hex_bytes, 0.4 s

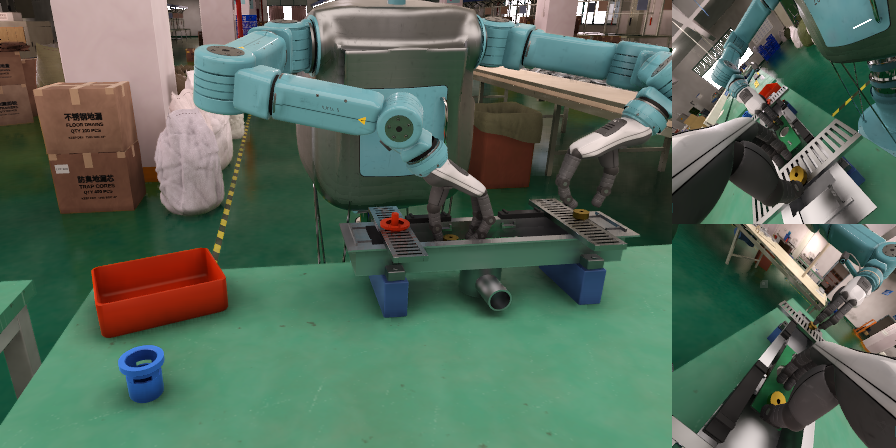R 196 334 800, 0 100 0, 99 0 10, 36, tips 19 20 125, 21 71 125, 4 71 125. L 406 279 822, -5 100 -1, 99 5 10, 32, tips 15 -23 125, 21 -70 125, 4 -70 125. Base. Camera 438, 0 36 93, 100 1 0

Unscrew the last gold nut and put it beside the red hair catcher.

800800800800800800A107DB80C802800800800800800800800800800800800800A99800800800800800800800800800800800800
